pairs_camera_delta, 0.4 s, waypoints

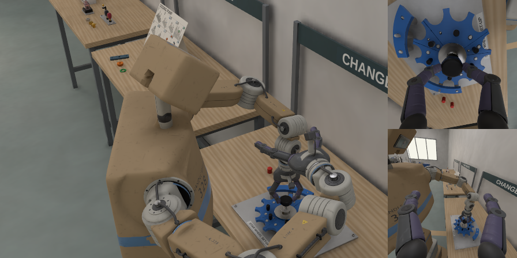R 230 23 1262, -28 -45 85, 95 -24 19, 126, tips 0 -74 146, 0 74 147. L 329 251 1834, 7 83 55, -99 12 -4, 37, tips 0 26 146, 0 -27 146. Base. Camera 1365, -7 -83 -55

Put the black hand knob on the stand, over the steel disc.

R: position x=+1 y=+0 z=+0 | L: position x=+0 y=+1 z=+2 rotation rx=+0.0 ry=+0.0 rz=+0.1 grip=-15 thumb thumb_x=+0 thumb_y=-16 thumb_z=-5 index index_x=+0 index_y=+23 index_z=-8 | base forward=+0 left=+0 turn_left=+0.0
